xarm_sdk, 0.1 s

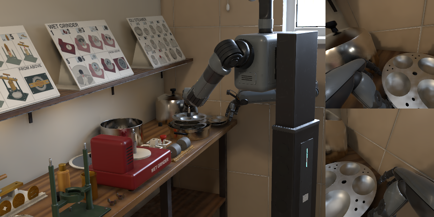R 504 -299 830, 21 27 -94, 72 -70 -4, 43, tips 17 3 124, 27 89 125, 6 35 76, -13 40 67. L 616 -130 829, -16 -29 -94, -92 38 4, 42, tips 17 -4 124, 27 -89 125, 6 -35 76, -13 -40 66. Base. Camera -1095 1672 1473, 72 -65 -22, -68 -74 -4
right.set_servo_cartesian([504.4, -298.8, 830.2, -177.7, -19.7, 45.1])
right.set_gripper_position(376)
right.move_thumb(16.7, 2.9, 123.8)
right.move_index(27.4, 89.0, 125.3)
right.move_middle(5.6, 34.7, 76.4)
right.move_ring(-13.1, 40.4, 66.7)
left.set_servo_cartesian([615.9, -130.0, 828.6, 177.6, -19.4, -111.5])
left.set_gripper_position(369)
left.move_thumb(17.1, -3.7, 123.7)
left.move_index(27.4, -89.0, 125.4)
left.move_middle(5.6, -34.7, 76.2)
left.move_ring(-13.1, -40.3, 66.5)
base.move(0.0, 0.0, 0.0)

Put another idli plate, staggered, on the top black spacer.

right.set_servo_cartesian([509.3, -293.7, 827.0, -177.8, -19.7, 45.1])
right.move_thumb(16.8, 3.2, 123.8)
right.move_index(26.9, 89.2, 125.4)
right.move_ring(-13.2, 40.4, 66.8)
left.set_servo_cartesian([612.9, -136.5, 825.4, 177.7, -19.3, -111.4])
left.set_gripper_position(371)
left.move_thumb(17.3, -3.9, 123.6)
left.move_index(27.7, -88.4, 125.3)
left.move_middle(5.6, -34.6, 76.2)
left.move_ring(-13.2, -40.2, 66.6)
